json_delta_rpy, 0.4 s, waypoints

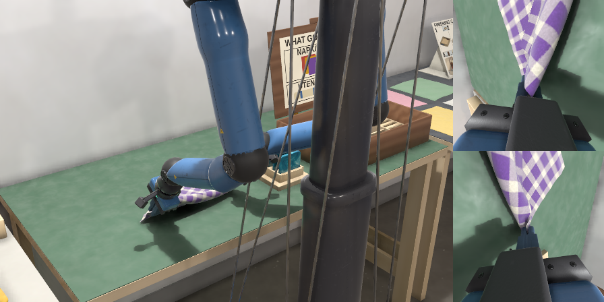R 373 -66 842, 60 -1 -80, 80 0 60, 2. L 375 220 843, 60 0 -80, -80 0 -60, 6. Base. Camera -880 863 1678, 74 -53 -42, -59 -81 -1

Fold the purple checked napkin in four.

{"right": {"position": {"x": -39.2, "y": 0.0, "z": -13.2}, "rotation": {"roll": 0.0, "pitch": -2.9, "yaw": 0.0}, "grip": 0.03}, "left": {"position": {"x": -40.4, "y": 0.0, "z": -12.8}, "rotation": {"roll": -0.2, "pitch": -2.8, "yaw": 0.0}, "grip": 0.05}, "base": {"forward": 0.0, "left": -0.1, "turn_left": 0.0}}
